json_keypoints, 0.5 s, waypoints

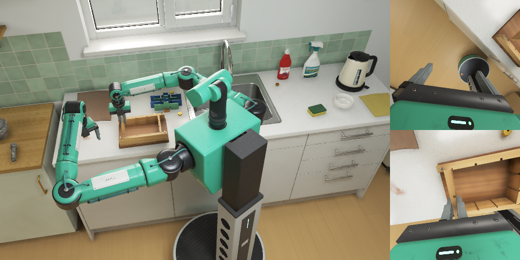R 636 177 118, 0 -1 -100, -50 -87 0, 11. L 465 443 256, 0 0 -100, 0 -100 0, 110. Base. Camera -728 727 1408, 57 -44 -70, -63 -78 -2
{"right": {"points": [635.5, 178.0, 237.8, 643.6, 190.8, 117.8, 628.1, 163.7, 117.9]}, "left": {"points": [465.1, 443.6, 376.3, 465.3, 378.5, 256.3, 464.7, 508.4, 256.2]}, "base": [0.0, 0.0, 0.000]}

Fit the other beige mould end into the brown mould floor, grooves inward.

{"right": {"points": [635.2, 176.5, 220.9, 639.4, 184.9, 100.8, 629.5, 167.3, 101.0]}, "left": {"points": [465.2, 443.5, 376.2, 465.4, 378.4, 256.3, 464.7, 508.4, 256.2]}}
